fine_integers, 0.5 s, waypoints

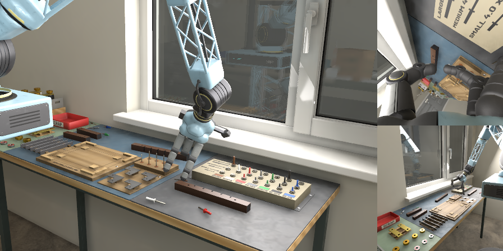R 592 -264 87, 40 53 -75, -83 -14 -54, 14, tips 0 -20 158, 30 126 155, 0 17 160, -30 123 158. Camera -449 -945 509, 80 53 -27, 55 -83 2
59170,-26412,8688,-19520,14263,-110,1376,0,-1971,15790,3034,12641,15519,0,1735,16027,-3034,12333,15829

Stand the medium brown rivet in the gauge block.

59131,-23599,8881,-19347,14205,-156,1360,0,-1949,15829,3034,12422,15757,0,1695,16019,-3034,12514,15719
